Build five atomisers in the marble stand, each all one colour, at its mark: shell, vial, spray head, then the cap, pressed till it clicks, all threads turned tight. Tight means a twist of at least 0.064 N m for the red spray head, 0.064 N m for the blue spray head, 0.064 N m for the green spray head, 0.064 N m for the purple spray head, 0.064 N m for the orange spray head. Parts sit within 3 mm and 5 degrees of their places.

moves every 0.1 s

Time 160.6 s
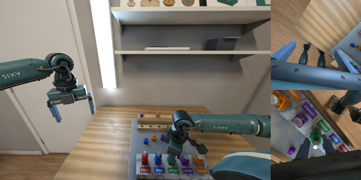C524 R545616316500600501458501409036e616553296 L440565327500600501592500540109e398523265

R500500500500442499500
R500500500500443499500
R500500500500443500500
R500500500500443500500e500497501
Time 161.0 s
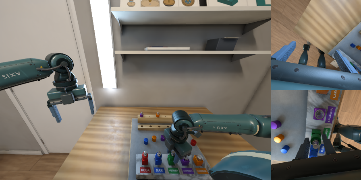C524 R545616316500600501543501410036e616553296 L440565327500600501592500540109e398523265

R500500500500443500500
R500500501500443500500
R500500500499443500500
R500500500500443500500
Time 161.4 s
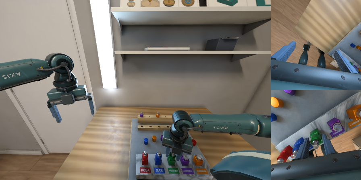C524 R545617316500600501597500475036e616553296 L440566327500600501592500540109e398523265

R500500500500443500500
R500500500500443500500
R500500500500443500500
R500500500500447499500
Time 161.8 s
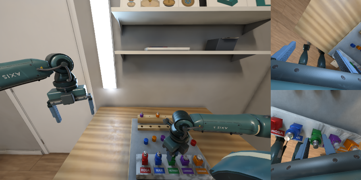C524 R545617316500600501581500558036e616553295 L440566327500600501592500540109e398523265

R500500500500467499500
R500500500500488500500
hold
hold
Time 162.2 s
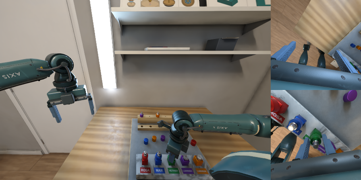C524 R545617316500600501560499580036e616553296 L440566327500600501592500540109e398523265

R500500500500517500485
R500500500500534500500
R500501500500545500500
R500501500500553500500
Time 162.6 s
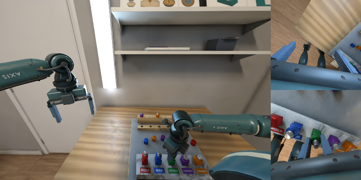C524 R545617316500600501589499546027e616553296 L440565327500600501592500540109e398523265

R500501500500556500500
R500501500500557500500
R500501500500557500500e501497501
R500501500500557501500
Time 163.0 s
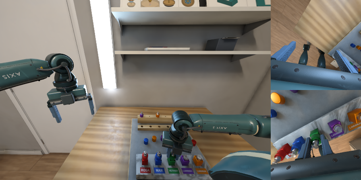C524 R545617316501600500593500462027e616553296 L440566327500600501592500540109e398523265

R500501500500558501500
R500501500500558500500
R500501500500557500500
R500501500501557500500
